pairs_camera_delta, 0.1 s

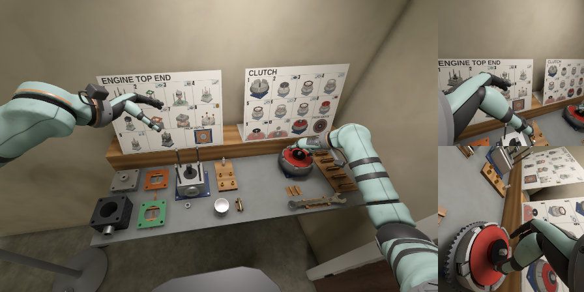R 333 25 690, 11 41 90, -92 -30 25, 39, tips 12 4 105, 13 74 105, 5 36 62. L -155 -78 428, 76 32 57, 18 73 -66, 81, tips 13 10 103, 18 -89 104, 3 -89 105. Base. Camera 1447, 1 -70 -71

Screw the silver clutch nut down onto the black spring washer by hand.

R: position x=-27 y=+4 z=-21 rotation rx=-1.6 ry=-1.0 rz=-0.2 grip=-15 thumb thumb_x=+1 thumb_y=+11 thumb_z=+0 index index_x=+0 index_y=-11 index_z=+0 middle middle_x=+0 middle_y=+0 middle_z=+0 | L: position x=+0 y=+0 z=+0 | base forward=+0 left=+0 turn_left=+0.0
